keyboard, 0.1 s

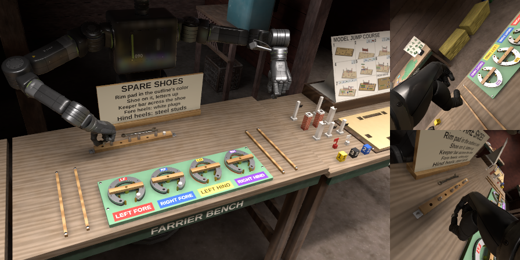R -301 836 1020, -1 100 1, 71 0 70, 2, tips 17 34 106, 18 58 108, 7 45 63, -10 41 57, -22 42 52. L 347 619 1110, 0 100 -1, -7 1 100, 14, tips 18 -26 106, 17 -68 108, 6 -43 74, -10 -40 66, -21 -39 60. Base. Camera 920, 4 59 81, 100 -7 0

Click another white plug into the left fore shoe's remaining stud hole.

R> d5 r1 s12 e8 x2
